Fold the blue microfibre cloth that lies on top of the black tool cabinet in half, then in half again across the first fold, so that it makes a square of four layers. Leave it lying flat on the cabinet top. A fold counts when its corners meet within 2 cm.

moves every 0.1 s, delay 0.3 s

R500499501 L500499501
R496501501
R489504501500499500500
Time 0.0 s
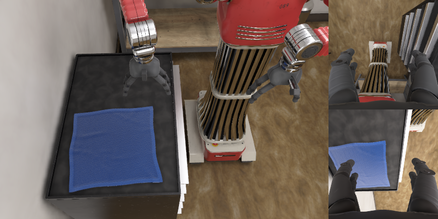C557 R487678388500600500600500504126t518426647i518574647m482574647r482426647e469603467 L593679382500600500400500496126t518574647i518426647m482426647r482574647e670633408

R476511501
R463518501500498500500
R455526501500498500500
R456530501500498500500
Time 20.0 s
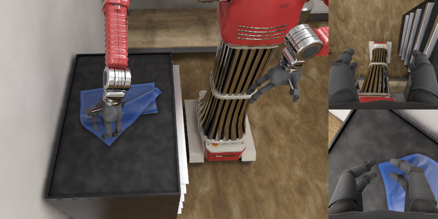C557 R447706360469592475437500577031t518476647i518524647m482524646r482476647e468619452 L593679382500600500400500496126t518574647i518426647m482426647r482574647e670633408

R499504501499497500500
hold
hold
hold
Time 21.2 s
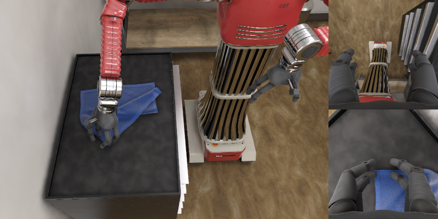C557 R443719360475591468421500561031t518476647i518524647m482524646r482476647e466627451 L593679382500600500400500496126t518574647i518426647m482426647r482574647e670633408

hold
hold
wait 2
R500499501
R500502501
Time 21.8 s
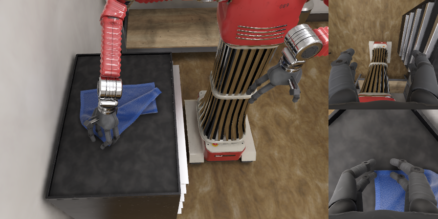C557 R443719360475591468421500561031t518476647i518524647m482524646r482476647e466628451 L593679382500600500400500496126t518574647i518426647m482426647r482574647e670633408

R500504500
R500504500
R501504501
R501505501
R500499501
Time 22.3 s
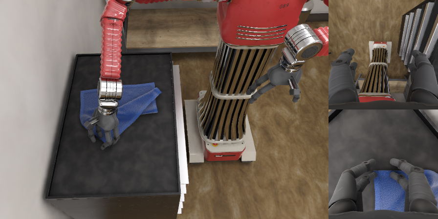C557 R443721359475591468421500561031t518476647i518524647m482524646r482476647e466628451 L593679382500600500400500496126t518574647i518426647m482426647r482574647e670633408

Rm500499501
hold
hold
R500499501
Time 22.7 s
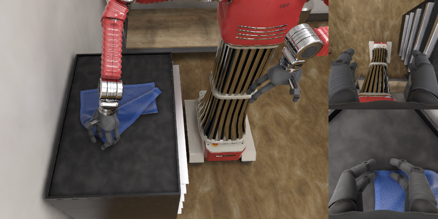C557 R443721359475591468421500561031t518476647i518524647m482524646r482476646e466628450 L593679382500600500400500496126t518574647i518426647m482426647r482574647e670633408

hold
Rt500502500i500498500m500498500r500501500
R500500501t500505500i500495500m500495500r500504500
R500502501t500505500i500494500
Rt500505500i500494500m500495500r500504500
Rt500505500i500494500m500495500r500504500
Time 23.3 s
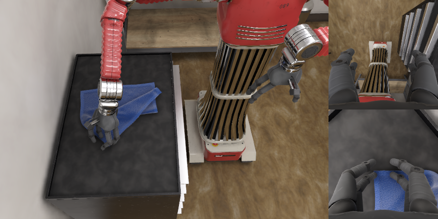C557 R443721359475591468421500561031t518477647i518523647m482524647r482476646e466628450 L593679382500600500400500496126t518574647i518426647m482426647r482574647e670633408

Rt500505500i500494500m500495500r500504500
Rt500505500i500494500m500495500r500504500
Rt500505500i500494500m500496501r500504501
Rt500505500i500494500m500496501r500504501
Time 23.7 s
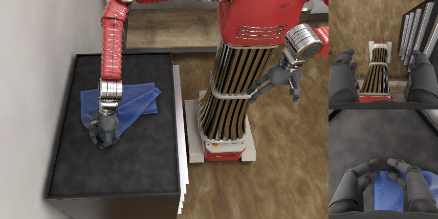C557 R443721359475591468421500561017t518483647i518517647m482519646r482481646e466628450 L593679382500600500400500496126t518574647i518426647m482426647r482574647e670633408

Rt500505500i500494500m500495500r500504500
Rt500505500i500494500m500494500r500506500
Rt500505500i500494500m500495500r500506500
Rt500506500i500493499m500495500r500505500
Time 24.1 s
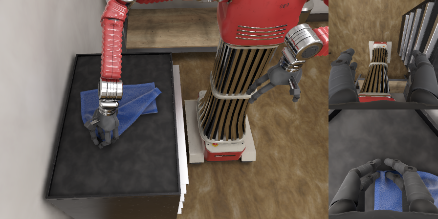C557 R443721359475591468421500561004t518490647i518510647m482514647r482485647e466628450 L593679382500600500400500496126t518574647i518426647m482426647r482574647e670633408

Rt500507500m500495500r500506500
Rt500507499m500494500r500507499
R499499502500502500500t500507497i500490496m500494498r500507497
R499495504501504500500t500518491i500474487m500479489r500523489
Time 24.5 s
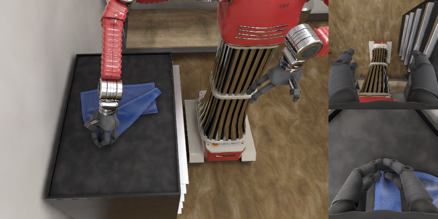C557 R443721359475591468421500561000t518493648i518506648m482509647r482489647e466628450 L593679382500600500400500496126t518574647i518426647m482426647r482574647e670633408

R500486507501507499500t500529481i500459471m500464475r500538475
R500476511500509499500t500537472i500450456m500454461r500548461
R498471517500510499500i500450456r500548461
R495469522501510500500m500454462
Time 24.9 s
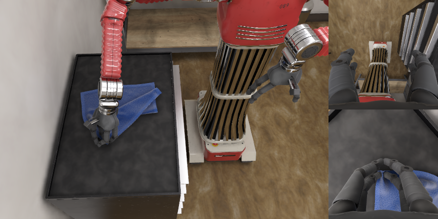C557 R443720360475592469422500563000t518496648i518506649m482508647r482489648e466627451 L593679382500600500400500496126t518574647i518426647m482426647r482574647e670633408

R491473526501510500500t500535474
R488476529501511499500
R485482531501511499500
R483487532501511500500e489511530
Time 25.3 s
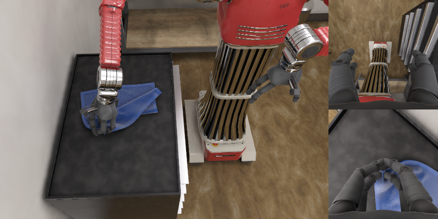C557 R442709367472592473432500573000t518498647i518506649m482507647r482490647e464623458 L593679382500600500400500496126t518574647i518426647m482426647r482574647e670633408

R481493533501510500500e491510528
R479498533501510500500e495502524
R478502532501511501500e498496519
R478506530501511501500e500493515
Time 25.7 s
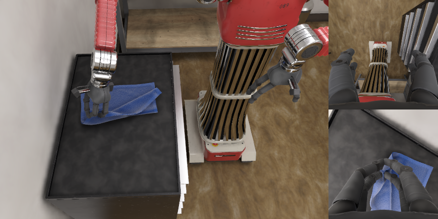C557 R436702380469592478445501583000t518498647i518506649m482507647r482491647e459625472 L593679382500600500400500496126t518574647i518426647m482426647r482574647e670633408

R477511529500511501500e501492511
R477515527500511501500
R479518523500511501500r500547462
R482519518500510501500
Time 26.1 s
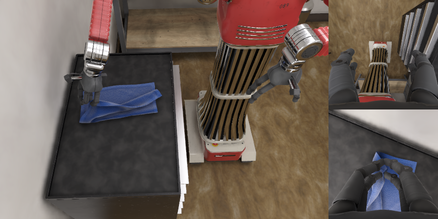C557 R427703393465592484458500591000t518498647i518506649m482507647r482491647e458624481 L593679382500600500400500496126t518574647i518426647m482426647r482574647e670633408

R485518514500510501500
R489515510500510501500
R493510507500509501500
R496505504500507501500
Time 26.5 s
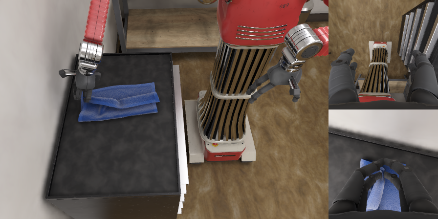C557 R417711403462592489473500596000t518498647i518506649m482507647r482491647e458624483 L593679382500600500400500496126t518574647i518426647m482426647r482574647e670633408

R498501502
hold
R500499501
hold
